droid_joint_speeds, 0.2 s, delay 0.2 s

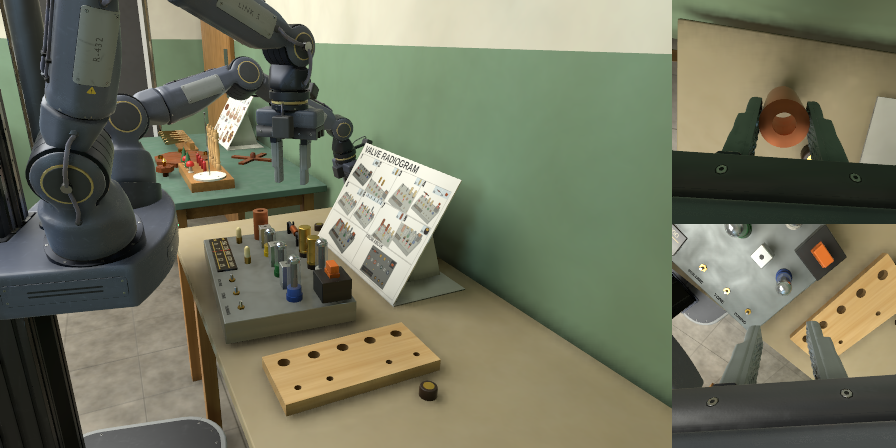R joints -3 19 18 107 -27 65 -27, 408 -148 302, 0 0 -100, 87 -49 0, 38. L joints 23 67 6 45 -30 48 8, 679 416 76, 24 7 -97, 26 -97 0, 37. Torso joints 585. Base. Camera 292 -1012 538, 21 91 -35, 97 -22 1

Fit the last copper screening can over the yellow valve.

[0.00, 0.00, 0.00, -0.01, 0.00, 0.00, 0.00, 0.65, -0.14, -0.78, 0.12, 0.92, -0.02, -0.03, -0.22, 0.75, -0.001, 0.000, 0.000, 0.00]
